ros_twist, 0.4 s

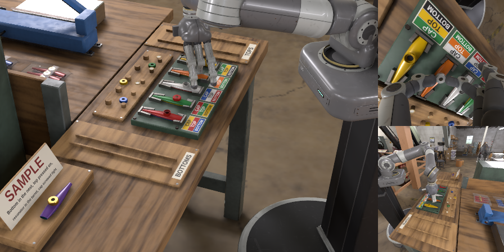R 404 -290 27, -1 17 -99, -4 98 17, 18, tips 0 -22 158, 30 95 176, 0 19 160, -30 94 176. Base. Camera 790 1213 976, -19 -78 -60, -97 23 1

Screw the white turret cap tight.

twist: {linear: {x: 0.000, y: 0.001, z: 0.004}, angular: {x: 0.00, y: 0.00, z: 0.82}}
gripper: {position: 0.027}
thumb: {thumb_x: 0.000, thumb_y: -0.007, thumb_z: 0.000}
index: {index_x: 0.000, index_y: 0.046, index_z: -0.025}
middle: {middle_x: 0.000, middle_y: 0.008, middle_z: 0.001}
ring: {ring_x: 0.000, ring_y: 0.040, ring_z: -0.023}
cmd_vel: {linear: {x: 0.000, y: 0.000}, angular: {z: 0.000}}
